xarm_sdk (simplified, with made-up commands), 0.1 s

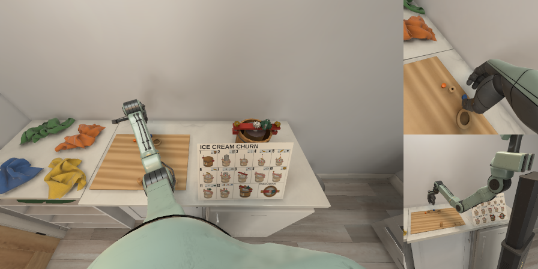R 824 19 128, -2 1 -100, 100 -10 -2, 40, tips 20 27 149, 31 86 150, 8 86 150, -13 48 80. Base. Head -25 49. Camera 101 -33 791, 60 -28 -75, -43 -90 0
arm.set_servo_cartesian([824.5, 19.5, 128.5, -178.6, -0.6, 84.5])
arm.set_gripper_position(294)
arm.move_thumb(19.8, 26.9, 148.6)
arm.move_index(30.7, 85.9, 149.6)
arm.move_middle(7.9, 85.9, 149.5)
arm.move_ring(-13.3, 48.1, 79.8)
base.move(0.0, 0.0, 0.0)
head.move(-25.4, 48.6)

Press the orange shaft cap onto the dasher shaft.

arm.set_servo_cartesian([842.3, 63.1, 106.3, -179.5, -0.3, 84.6])
arm.move_thumb(19.7, 27.0, 148.6)
arm.move_index(31.0, 86.4, 149.9)
arm.move_middle(7.9, 86.3, 149.8)
arm.move_ring(-13.3, 48.1, 79.9)
head.move(-25.3, 48.6)
